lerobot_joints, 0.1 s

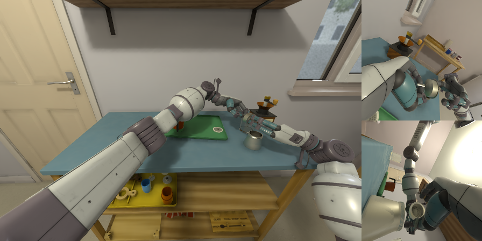R joints 64 24 2 93 121 -67 -128, 827 -197 1024, 77 64 2, -57 67 48, 66, tips 22 17 153, 33 103 155, 9 103 154. L joints 112 6 -53 40 114 -81 8, 885 -149 1017, -70 -54 -47, -67 73 15, 0, tips 24 -44 133, 27 -69 135, 9 -55 79. Torso joints 326. Camera 254 23 1303, 85 22 -47, 25 -97 0
{"right_j1.pos": 63.9, "right_j2.pos": 23.9, "right_j3.pos": 1.5, "right_j4.pos": 92.6, "right_j5.pos": 120.6, "right_j6.pos": -66.9, "right_j7.pos": -127.8, "right_grip.pos": 55, "right_thumb_x.pos": 21.9, "right_thumb_y.pos": 16.9, "right_thumb_z.pos": 152.9, "right_index_x.pos": 33.5, "right_index_y.pos": 103.4, "right_index_z.pos": 154.6, "right_middle_x.pos": 8.9, "right_middle_y.pos": 103.2, "right_middle_z.pos": 154.0, "left_j1.pos": 111.8, "left_j2.pos": 5.9, "left_j3.pos": -53.5, "left_j4.pos": 40.1, "left_j5.pos": 113.7, "left_j6.pos": -81.3, "left_j7.pos": 8.0, "left_grip.pos": 0, "left_thumb_x.pos": 23.9, "left_thumb_y.pos": -43.9, "left_thumb_z.pos": 132.6, "left_index_x.pos": 27.4, "left_index_y.pos": -68.8, "left_index_z.pos": 135.0, "left_middle_x.pos": 8.8, "left_middle_y.pos": -55.1, "left_middle_z.pos": 78.6, "t1.pos": 325.9}

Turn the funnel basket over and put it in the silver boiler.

{"right_j1.pos": 64.1, "right_j2.pos": 22.9, "right_j3.pos": 0.8, "right_j4.pos": 93.2, "right_j5.pos": 118.4, "right_j6.pos": -64.2, "right_j7.pos": -127.8, "right_grip.pos": 59, "right_thumb_x.pos": 21.4, "right_thumb_y.pos": 12.3, "right_thumb_z.pos": 153.3, "right_index_x.pos": 33.5, "right_index_y.pos": 103.5, "right_index_z.pos": 154.6, "right_middle_x.pos": 8.9, "right_middle_y.pos": 103.7, "right_middle_z.pos": 154.5, "left_j1.pos": 111.9, "left_j2.pos": 5.9, "left_j3.pos": -53.5, "left_j4.pos": 40.0, "left_j5.pos": 113.7, "left_j6.pos": -81.3, "left_j7.pos": 7.9, "left_grip.pos": 0, "left_thumb_x.pos": 25.1, "left_thumb_y.pos": -49.9, "left_thumb_z.pos": 130.5, "left_index_x.pos": 28.6, "left_index_y.pos": -63.0, "left_index_z.pos": 132.6, "left_middle_x.pos": 8.8, "left_middle_y.pos": -55.1, "left_middle_z.pos": 78.5, "t1.pos": 325.9}
